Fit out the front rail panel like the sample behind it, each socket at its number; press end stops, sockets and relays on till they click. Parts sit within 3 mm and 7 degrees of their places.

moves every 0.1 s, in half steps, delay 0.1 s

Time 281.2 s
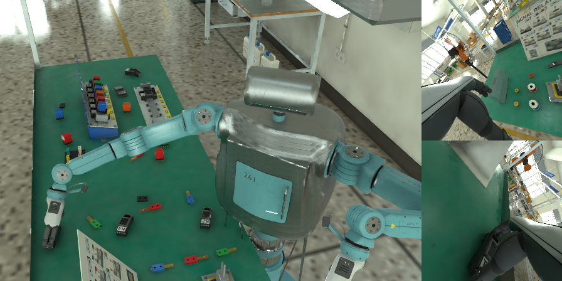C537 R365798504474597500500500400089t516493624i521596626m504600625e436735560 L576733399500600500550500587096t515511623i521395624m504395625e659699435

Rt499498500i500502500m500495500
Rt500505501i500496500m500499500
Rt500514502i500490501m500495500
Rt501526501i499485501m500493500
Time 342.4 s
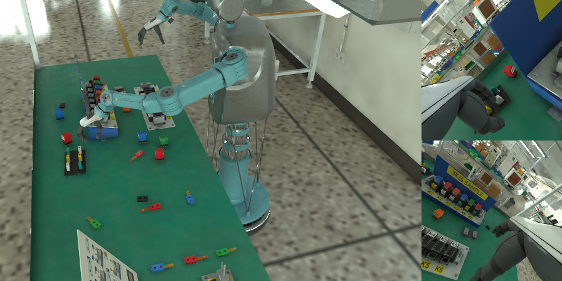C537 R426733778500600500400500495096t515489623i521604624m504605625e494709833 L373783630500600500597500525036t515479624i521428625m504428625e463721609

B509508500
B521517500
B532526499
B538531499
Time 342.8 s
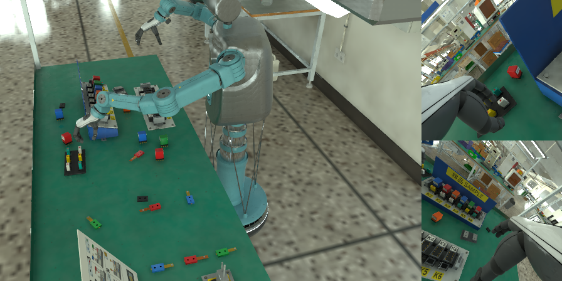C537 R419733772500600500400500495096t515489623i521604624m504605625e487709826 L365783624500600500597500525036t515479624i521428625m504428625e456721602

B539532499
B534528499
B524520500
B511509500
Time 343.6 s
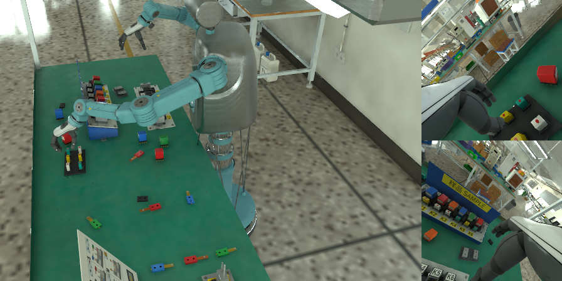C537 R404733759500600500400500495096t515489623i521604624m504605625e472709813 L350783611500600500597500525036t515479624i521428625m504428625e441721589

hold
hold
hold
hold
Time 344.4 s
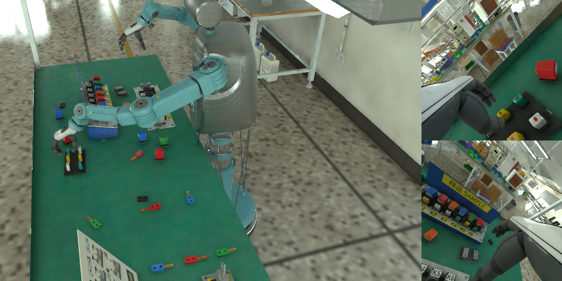C537 R404733759500600500400500495096t515489623i521604624m504605625e472709813 L350788611500600500597500525036t515479624i521428625m504428625e441723590

L501532497
L500516500
L500508500
hold
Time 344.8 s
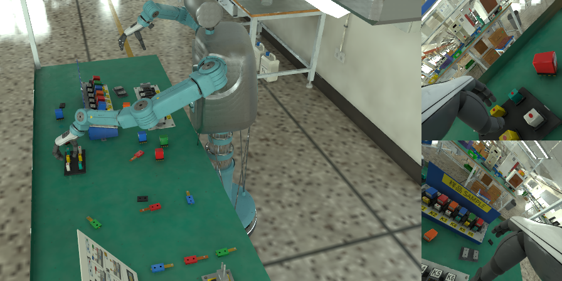C537 R404733759500600500400500495096t515489623i521604624m504605625e472709813 L350794611500600500597500526036t515479624i521428625m504428625e441726593

L500500500
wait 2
Lt500495500i500506500m500506500
Lt500489500i500511500m500511500
Lt500489500i500512500m500512500
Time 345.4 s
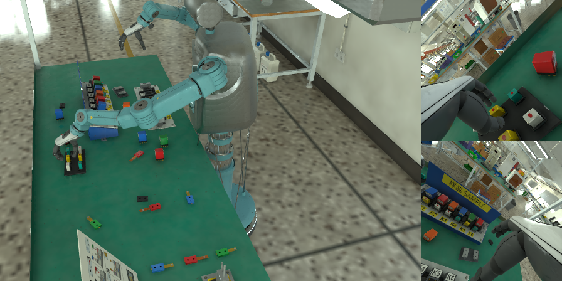C537 R404733759500600500400500495096t515489623i521604624m504605625e472709813 L350794611500600500597500526027t515475624i521433626m504432625e441726593

Lt500489500m500510500
Lt500497500i500506500
L500502500t500497500
Lt500501500i500501500
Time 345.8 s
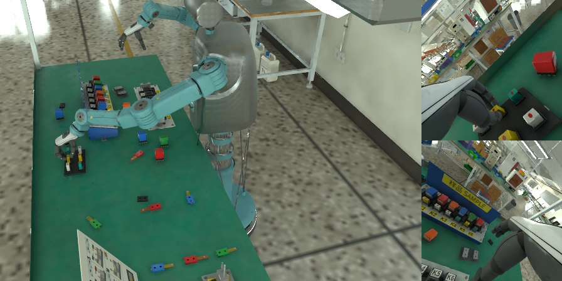C537 R404733759500600500400500495096t515489623i521604624m504605625e472709813 L350794610500600500597500526010t515467624i521441626m504442626e441726593

Lt501495498i500503498m500502499
Lt501490496i500506497m500503498
Lt501487496i499507497m500504498
Lt501489497
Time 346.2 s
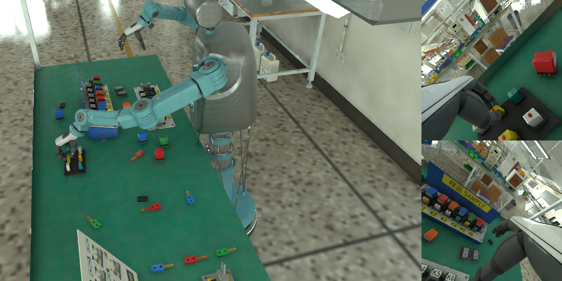C537 R404733758500600500400500495096t515489623i521604624m504605625e472709813 L350794610500600500597500526008t515465623i521442625m504442625e441726593

hold
Li500507498
L501500502
hold
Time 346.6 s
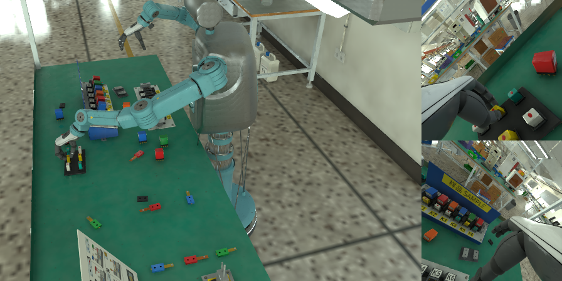C537 R404733759500600500400500495096t515489623i521604624m504605625e472709813 L350794611500600500597500526007t515465624i521442625m504442625e441726593

hold
hold
L502480499502500499500
L502458499
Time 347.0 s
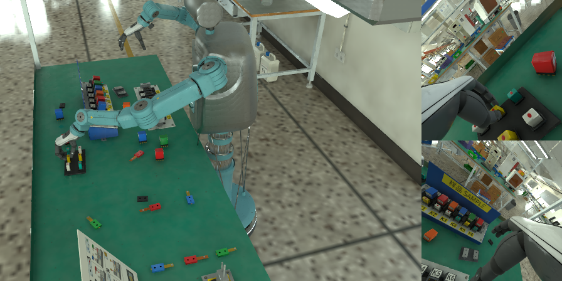C537 R404733759500600500400500495096t515489623i521604624m504605625e472709813 L350794611500600500597500526007t515465624i521442625m504442625e441726593

L501432502500496500500
L503414507500490500500e497458480
L508398516500484500500e493448481
L512390527500482500500
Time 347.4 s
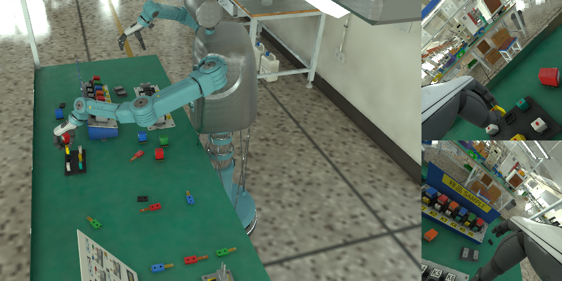C537 R404733758500600500400500495096t515489623i521604624m504605625e472709813 L351776612500600501595500532007t515465624i521442625m504442625e440718588

L520394542499480498500
L525400557499478498500
L531410572499478498500
L536420580500478500500
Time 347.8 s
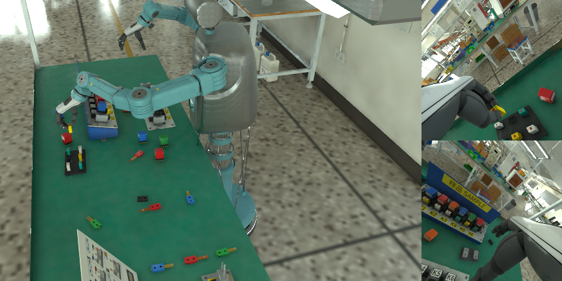C537 R404733758500600500400500495096t515489623i521604624m504605625e472709813 L356757621500600500590500544007t515465624i521442625m504442625e439711588

L541436592499478498500
L545448596501478497500e473472559
L547460604501478497500e475476569
L548472606499478498500e478484579
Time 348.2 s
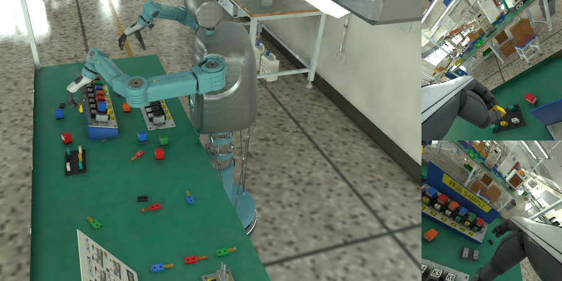C537 R404733759500600500400500495096t515489623i521604624m504605625e472709813 L366743643500600501580500560007t515465624i521442625m504442625e432704601

L549484610500480500500e480478584
L549494608500480500500e486460582
L543506593499484498500e491456578
L534512575499488498500e497468565
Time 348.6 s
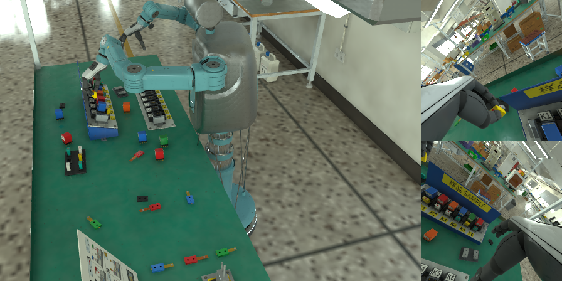C537 R404733759500600500400500495096t515489623i521604624m504605625e472709813 L376741665500600500571500571007t515465624i521442625m504442625e429697618

L524516553500492500500e499478549
L515516535500494500500e501492532
L506510517
L504504505
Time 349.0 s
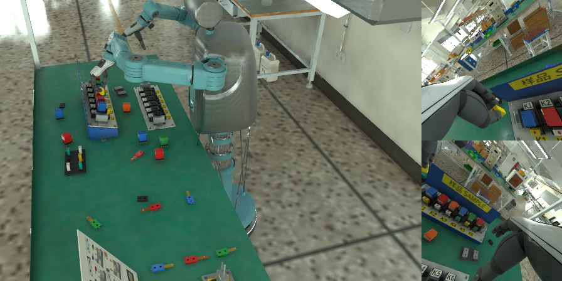C537 R404733759500600500400500495096t515489623i521604624m504605625e472709813 L380744673500600500567500574007t515465624i521442625m504442625e429695626

L500500500502500499500
L500500500
hold
B498499497
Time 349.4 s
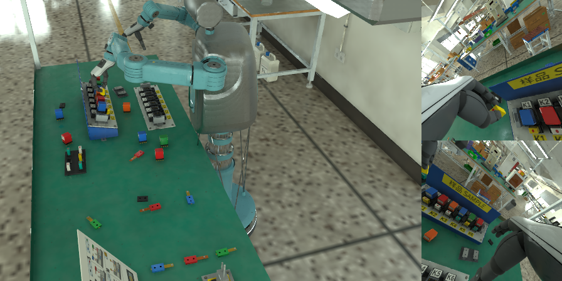C537 R404733758500600500400500495096t515489623i521604624m504605625e472709813 L380744673500600501567499574007t515465624i521442625m504442625e429695626

B494497487
B487493472
B481490458
B475488447
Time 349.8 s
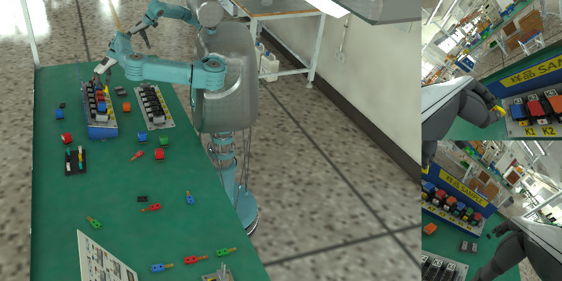C537 R415733770500600500400500503096t515489623i521604624m504605625e487709819 L384744687500600501573499568007t515465624i521442625m504442625e430695636

B471486438
B469485432
B467485429
B467485429
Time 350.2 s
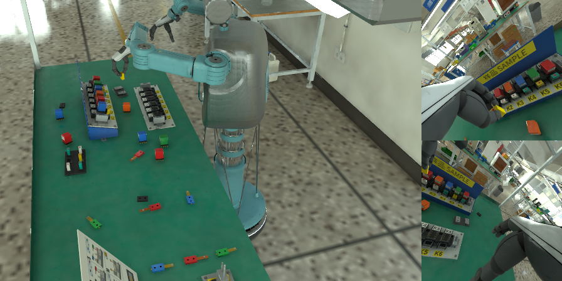C537 R449733796500600500403500524096t515489623i521604624m504605625e529709829 L401744721501600501585499552007t515465624i521442625m504442625e436695662

B469486432
B472487439
B476489448
B481491459
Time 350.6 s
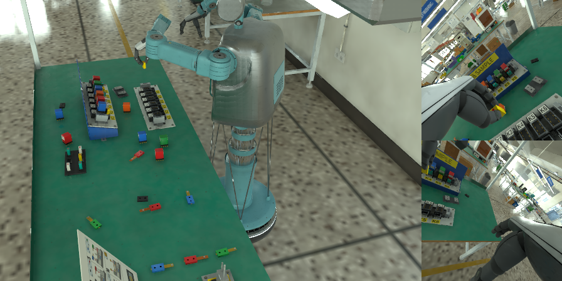C537 R484733813500600500409500542096t515489623i521604624m504605625e570709830 L423744748500600500594499535007t515465624i521442625m504442625e446695684

B488494473
B495497487
hold
hold
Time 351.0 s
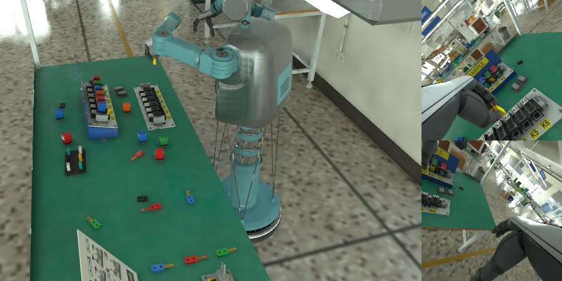C537 R494733817500600500411500546096t515489623i521604624m504605625e581709829 L430744755500600500595499530007t515465624i521442625m504442625e449695689

hold
hold
hold
hold
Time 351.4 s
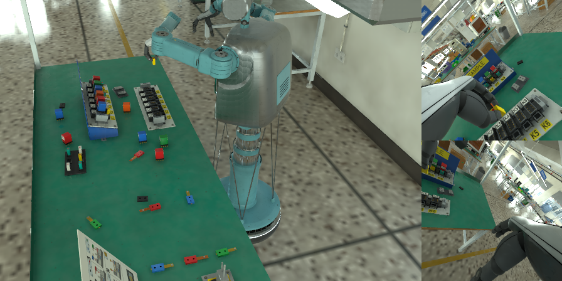C537 R494733817500600500411500546096t515489623i521604624m504605625e580709829 L430744755501600501595499530007t515465624i521442625m504442625e449695689

L498514501
L499532503
L497552503
L497566503
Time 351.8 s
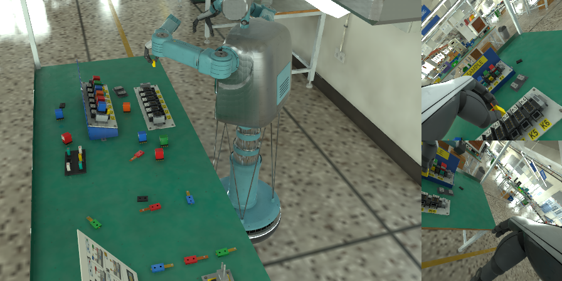C537 R494733817500600500411500546096t515489623i521604624m504605625e580709829 L429750755501600500595499530007t515465624i521442625m504442625e449699690

L498580501t500490497
L498588501
L498590501
L500588500501498502500
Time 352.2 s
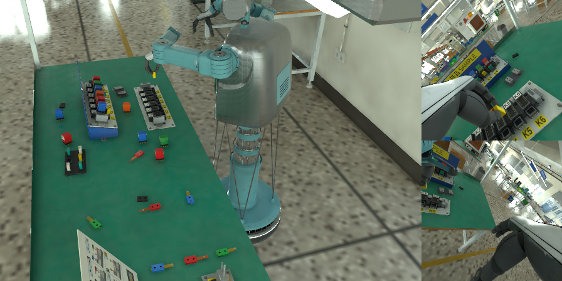C537 R494733817500600500411500546096t515489623i521604624m504605625e580709829 L429768756501600500595499530007t515465624i521443625m504442625e450709691

L501580502e517566504
L501566502e518560504
L500548500500500500500e513538501
L499532498
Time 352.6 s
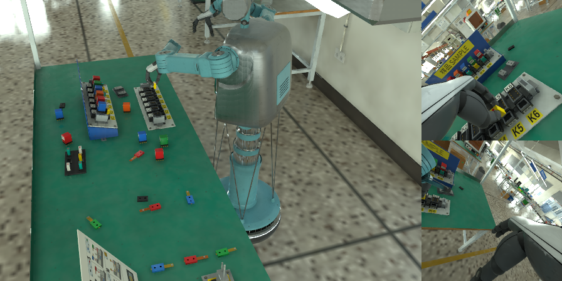C537 R494733817500600500411500546096t515489623i521604624m504605625e580709829 L429783756500600500595500531007t515465624i521443625m504442625e454720692

L499518498
L500506500
hold
hold
L500504500496500501500
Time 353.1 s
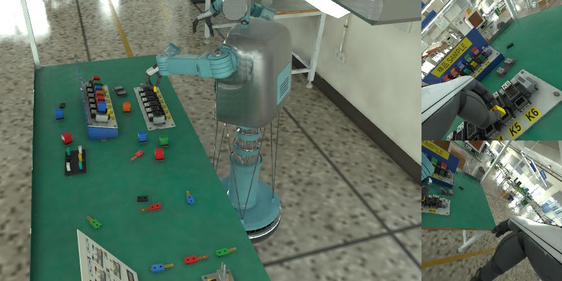C537 R494733817500600500411500546096t515489623i521604624m504605625e580709829 L429785756500600500595500531007t515465624i521443625m504442625e454721692

L500508500
L500514500496502500500
L500520500
L500520500500500500500e509520501
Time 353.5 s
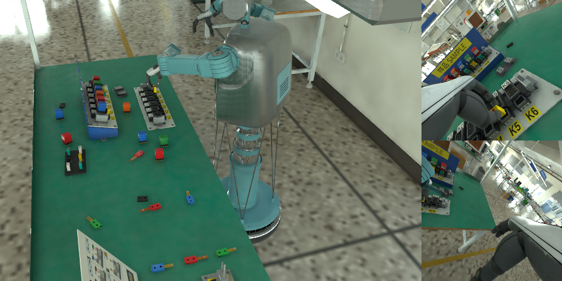C537 R494733817500600500411500546096t515489623i521604624m504605625e580709829 L429787756500600498595501530007t515465624i521443625m504442625e456723693

L500516500e507522497
L500512500
L500510500
L500508500
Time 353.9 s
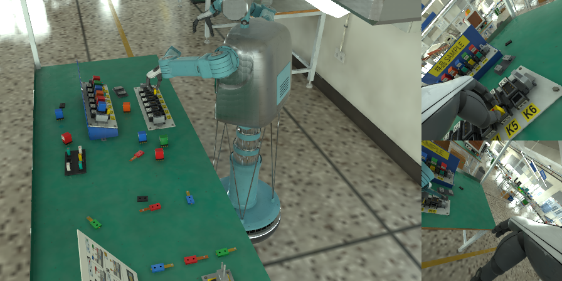C537 R494733817500600500411500546096t515489623i521604624m504605625e580709829 L429790756500600498595501530007t515465624i521443625m504442625e457726693

hold
hold
Lt501492498i500505499
L500500500t500497499i500502499m500501499
Lt500501500i500499500m500499500
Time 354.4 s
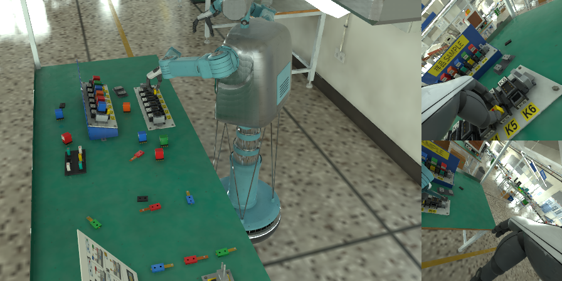C537 R494733816500600500411500546096t515489623i521604624m504605625e580709829 L429791756500600498595501530008t515465624i521442625m504442625e457726693

Lt500501500i500499500m500499500
Lt500502500i500498500m500498500
Lt500502500i500497500m500497500
Lt500506500i500493500m500493500
